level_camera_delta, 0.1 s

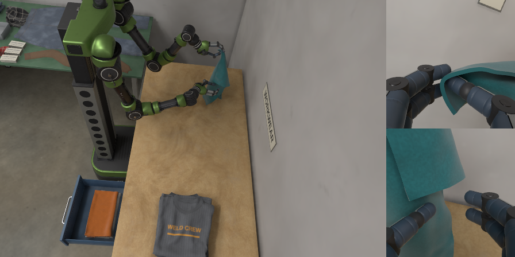R 286 1373 1285, 89 24 40, 41 1 -91, 34, tips 0 -26 145, 12 25 147, -12 25 147. L 292 1130 1356, 99 10 -3, -11 97 -20, 0, tips 0 3 141, 12 -8 145, -12 -6 144. Base. Camera 2432, 8 82 57, 99 -10 0

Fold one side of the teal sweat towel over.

R507500512500500500501t500500500i500499500m500500500 L500500500500500500500t500483490i500517492m500515493
